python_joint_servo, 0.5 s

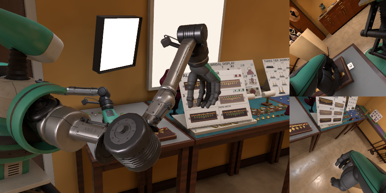R joints 126 85 -78 100 -88 102 -166, 419 -442 338, -19 0 -98, 98 0 -19, 36, tips 15 21 124, 21 72 125, 4 72 125, -12 73 122, -27 75 109. L joints 74 40 -75 97 106 -69 -61, 436 33 31, -3 -6 -100, 33 94 -6, 0, tips 18 -41 106, 19 -51 107, 7 -44 69, -10 -40 61, -21 -39 55. Torso joints 220. Base. Camera -219 -862 600, 67 67 -31, 71 -70 2
right.servo_j([2.194, 1.486, -1.369, 1.738, -1.533, 1.781, -2.891])
right.gripper.move(0.036)
right.move_thumb(0.015, 0.021, 0.124)
right.move_index(0.021, 0.072, 0.125)
right.move_middle(0.004, 0.072, 0.125)
right.move_ring(-0.012, 0.073, 0.122)
right.move_little(-0.027, 0.075, 0.109)
left.servo_j([1.290, 0.704, -1.303, 1.699, 1.856, -1.206, -1.069])
left.gripper.move(0.000)
left.move_thumb(0.018, -0.041, 0.106)
left.move_index(0.019, -0.051, 0.107)
left.move_middle(0.007, -0.044, 0.069)
left.move_ring(-0.010, -0.040, 0.061)
left.move_little(-0.021, -0.039, 0.055)
torso.move(0.220)
base.move(0.000, 0.000, 0.000)

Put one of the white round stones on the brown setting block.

right.servo_j([2.194, 1.485, -1.369, 1.739, -1.533, 1.782, -2.889])
right.move_thumb(0.015, 0.020, 0.124)
right.move_index(0.021, 0.073, 0.125)
left.servo_j([1.270, 0.855, -1.249, 1.762, 1.862, -1.170, -1.000])
left.gripper.move(0.012)
left.move_thumb(0.018, -0.027, 0.107)
left.move_index(0.017, -0.066, 0.108)
left.move_middle(0.006, -0.043, 0.074)
left.move_ring(-0.010, -0.041, 0.065)
left.move_little(-0.021, -0.039, 0.058)
